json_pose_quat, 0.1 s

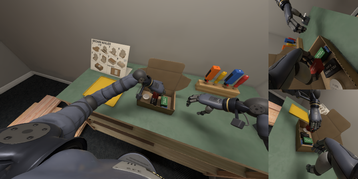R 474 -209 1024, 8 15 -98, 49 85 18, 49, tips 15 14 124, 21 79 125, 4 79 126, -12 79 121, -27 82 109. L 541 11 991, 41 -1 -91, -4 100 -3, 34, tips 14 -21 124, 21 -70 125, 4 -71 125, -12 -63 121, -27 -68 109. Base. Head 19 49. Camera 124 26 1476, 62 22 -75, 33 -94 0
{"right": {"position": [0.474, -0.209, 1.024], "rotation": [0.020, 0.259, 0.962, 0.086], "gripper": 0.049, "thumb": [0.015, 0.014, 0.124], "index": [0.021, 0.079, 0.125], "middle": [0.004, 0.079, 0.126], "ring": [-0.012, 0.079, 0.121], "little": [-0.027, 0.082, 0.109]}, "left": {"position": [0.541, 0.011, 0.991], "rotation": [0.209, -0.023, 0.978, -0.012], "gripper": 0.034, "thumb": [0.014, -0.021, 0.124], "index": [0.021, -0.070, 0.125], "middle": [0.004, -0.071, 0.125], "ring": [-0.012, -0.063, 0.121], "little": [-0.027, -0.068, 0.109]}, "base": [0.000, 0.000, 0.000], "head": [0.335, 0.849]}

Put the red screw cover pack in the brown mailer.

{"right": {"ring": [-0.012, 0.080, 0.121], "little": [-0.028, 0.082, 0.109]}, "left": {"position": [0.541, 0.010, 0.981], "rotation": [0.245, -0.023, 0.969, -0.013], "gripper": 0.019, "thumb": [0.016, -0.042, 0.119], "index": [0.021, -0.059, 0.122], "middle": [0.005, -0.064, 0.123]}, "head": [0.334, 0.849]}
